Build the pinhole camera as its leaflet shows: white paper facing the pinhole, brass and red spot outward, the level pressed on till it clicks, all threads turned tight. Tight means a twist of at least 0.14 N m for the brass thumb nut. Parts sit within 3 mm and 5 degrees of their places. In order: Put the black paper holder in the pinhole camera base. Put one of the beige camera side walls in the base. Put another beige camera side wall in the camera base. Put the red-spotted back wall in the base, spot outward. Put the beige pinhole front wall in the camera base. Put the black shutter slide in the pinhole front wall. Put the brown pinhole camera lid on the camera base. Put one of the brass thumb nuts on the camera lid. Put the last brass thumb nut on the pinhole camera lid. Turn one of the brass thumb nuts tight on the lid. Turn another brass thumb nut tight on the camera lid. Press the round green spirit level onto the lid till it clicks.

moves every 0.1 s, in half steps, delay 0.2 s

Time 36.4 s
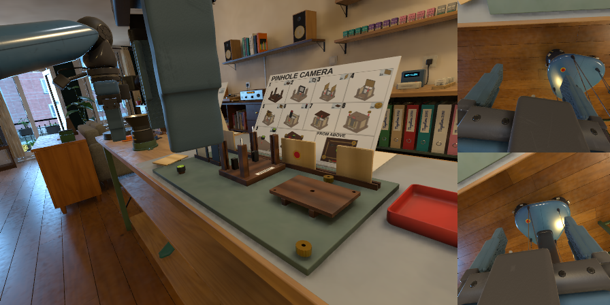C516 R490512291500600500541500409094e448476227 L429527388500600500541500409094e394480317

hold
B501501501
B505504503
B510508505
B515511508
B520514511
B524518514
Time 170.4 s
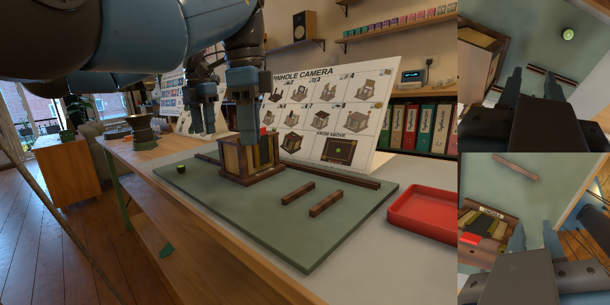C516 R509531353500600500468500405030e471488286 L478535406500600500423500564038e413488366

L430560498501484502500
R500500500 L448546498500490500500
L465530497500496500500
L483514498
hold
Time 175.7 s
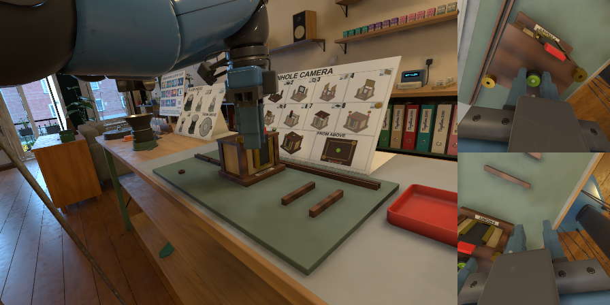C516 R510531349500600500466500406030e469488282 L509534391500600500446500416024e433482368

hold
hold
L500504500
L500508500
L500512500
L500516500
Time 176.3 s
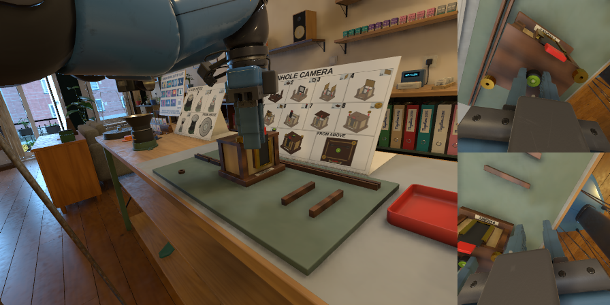C516 R510531349500600500466500406030e469488282 L509534391500600500446500416024e433482368

L500520500
L499524498
hold
hold
hold
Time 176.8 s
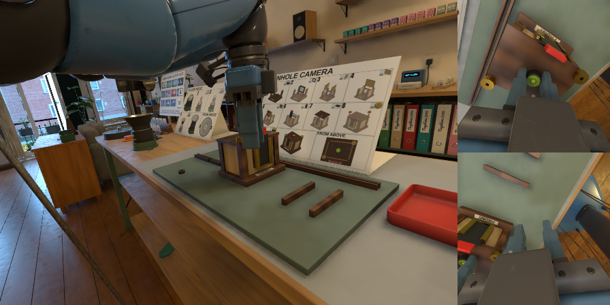C516 R509531349501600500466500406030e469488282 L510535391501600501446501416024e433481368

L499516498
L499510498
L499502498
L499496498
hold
L499496498498500501500
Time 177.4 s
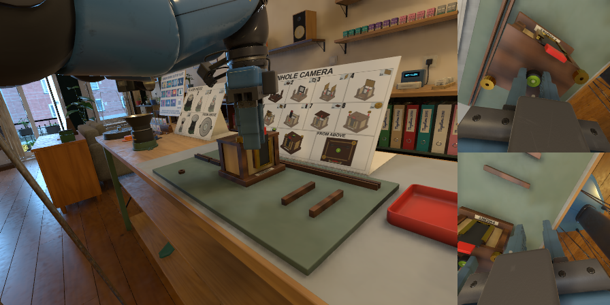C516 R510531349500600500466500406030e469489282 L510535391500600501446501416024e433482368

hold
hold
L500496500
L500496500498500501516
hold
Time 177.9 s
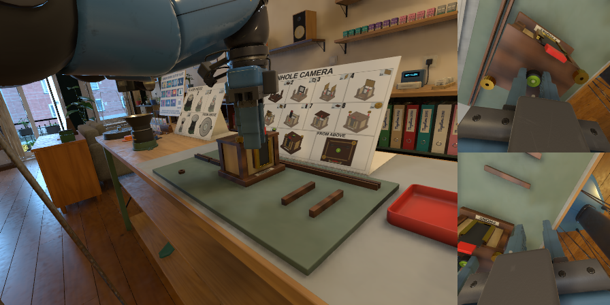C516 R510531349500600500466500406030e469489282 L509535390500600501446500416024e433482368

hold
hold
L498496501
L496480505
L488466514
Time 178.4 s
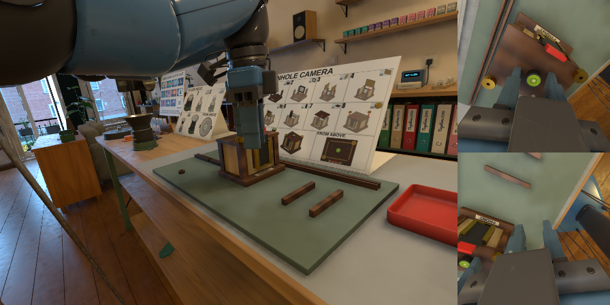C516 R510531349500600500466500406030e469488282 L510534391500600500446500416040e433482368

L468472540
L447484569
L437490582
L435490583
L438490581500500500500
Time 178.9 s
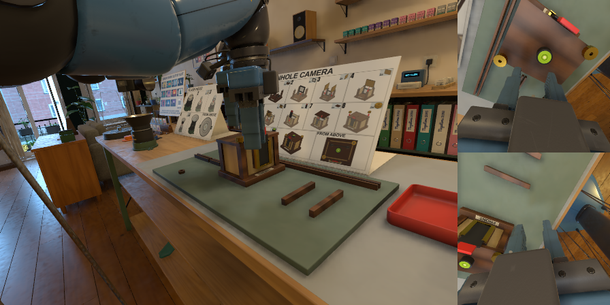C516 R510531349500600500466500406030e469489282 L503528400500600500446500416040e430483370

L445492573
L459494555
L473496536
L486498518
L495498506
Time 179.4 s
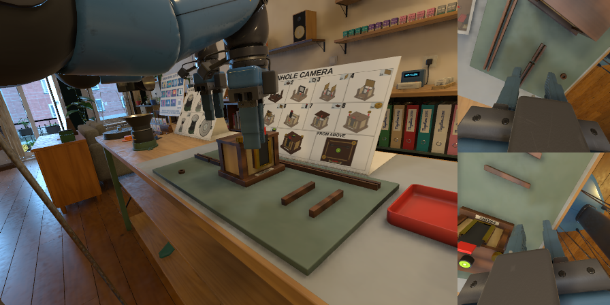C516 R510531349500600500466500406030e469489282 L487526420500600499446499416040e423484375

hold
hold
L502500499
hold
hold
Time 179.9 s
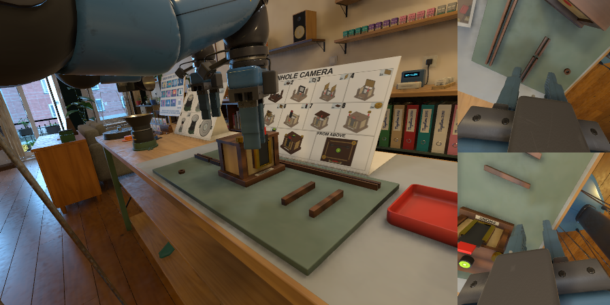C516 R510531349500600500466500406030e469489282 L485525423500600500446500416040e423484376

hold
hold
hold
hold
hold
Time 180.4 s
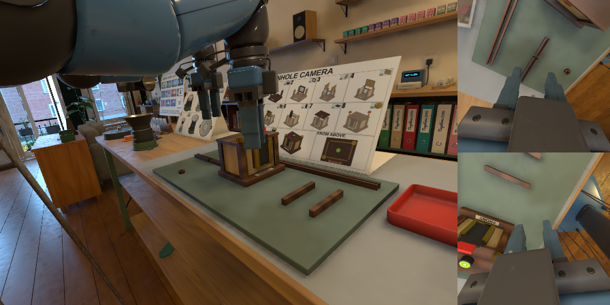C516 R510531349500600500466500406030e469489282 L485525422500600500446500416040e423484376

hold
hold
hold
hold
hold
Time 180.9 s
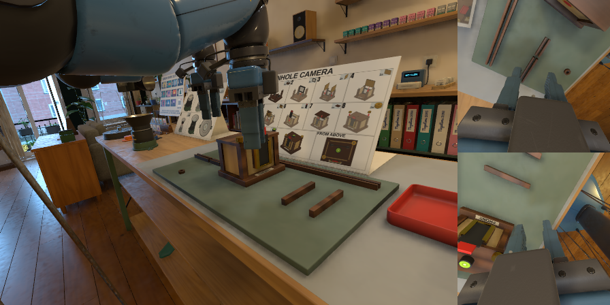C516 R510531349500600500466500406030e469489282 L485525422500600500446500416040e423484376

done
